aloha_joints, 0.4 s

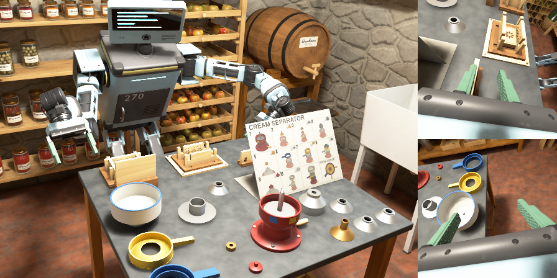R joints 92 15 21 79 16 -98 152, 705 -453 249, 75 12 -65, 15 -99 0, 110. L joints 116 55 -94 67 -34 76 -91, 590 304 114, -1 -81 -59, -100 1 -1, 40. Torso joints 349. Base. Camera 1888 -671 892, -77 45 -44, 49 87 5
[2.032, 0.961, -1.644, 1.173, -0.602, 1.319, -1.583, 0.37, 1.608, 0.268, 0.373, 1.379, 0.278, -1.718, 2.648, 1.00, 0.349, 0.000, 0.000, 0.000]

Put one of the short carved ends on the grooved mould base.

[2.031, 0.879, -1.645, 0.909, -0.579, 1.470, -1.686, 0.37, 1.610, 0.268, 0.373, 1.379, 0.278, -1.720, 2.648, 1.00, 0.348, 0.000, 0.000, 0.000]
